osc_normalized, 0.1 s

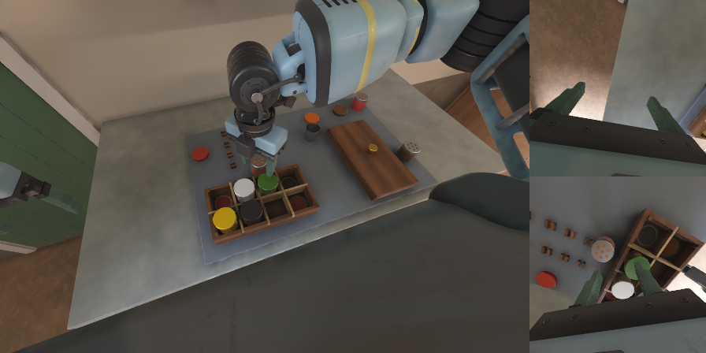R 453 -91 95, -1 -1 -100, -79 -62 1, 58. L 455 337 119, -1 0 -100, 0 -100 0, 110. Base. Head -19 58. Camera 204 -22 456, 50 -17 -85, -32 -95 0

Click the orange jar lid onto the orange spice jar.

[0.079, -0.113, -0.002, 0.002, 0.000, -0.056, -0.05, 0.000, 0.000, 0.000, 0.000, 0.000, 0.000, -1.00, 0.000, 0.000, 0.000, 0.000, 0.000]
